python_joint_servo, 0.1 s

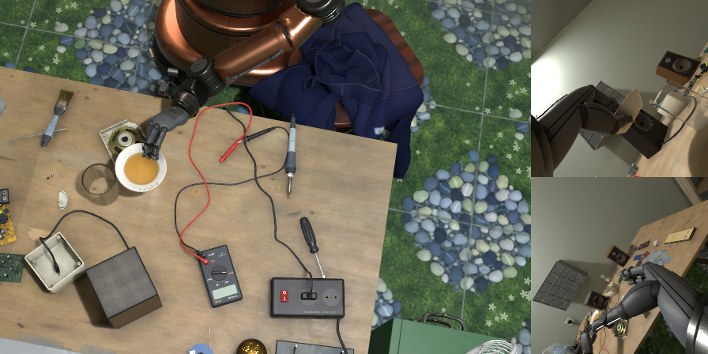R joints 58 9 6 130 109 65 -53, 424 -388 287, 71 69 14, 69 -66 -29, 81, tips 13 -10 103, 18 89 104, 3 90 105, -11 90 102. L joints 15 87 48 72 -32 -45 -60, 729 -74 120, 85 -21 -49, -40 34 -85, 0, tips 16 -33 104, 17 -44 106, 6 -43 105, -10 -43 101. Torso joints 51. Camera 1259 172 1775, -30 1 -95, -18 98 6
right.servo_j([1.017, 0.158, 0.096, 2.267, 1.900, 1.137, -0.922])
right.gripper.move(0.081)
right.move_thumb(0.013, -0.010, 0.103)
right.move_index(0.018, 0.089, 0.104)
right.move_middle(0.003, 0.090, 0.105)
right.move_ring(-0.011, 0.090, 0.102)
left.servo_j([0.258, 1.516, 0.837, 1.262, -0.551, -0.783, -1.053])
left.gripper.move(0.000)
left.move_thumb(0.016, -0.033, 0.104)
left.move_index(0.017, -0.044, 0.106)
left.move_middle(0.006, -0.043, 0.105)
left.move_ring(-0.010, -0.043, 0.101)
torso.move(0.051)

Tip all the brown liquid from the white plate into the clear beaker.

right.servo_j([1.017, 0.158, 0.096, 2.267, 1.899, 1.138, -0.922])
left.servo_j([0.193, 1.525, 0.819, 1.125, -0.580, -0.656, -1.023])
left.move_thumb(0.018, -0.065, 0.085)
left.move_index(0.016, -0.020, 0.094)
left.move_middle(0.004, -0.033, 0.099)
left.move_ring(-0.009, -0.040, 0.100)
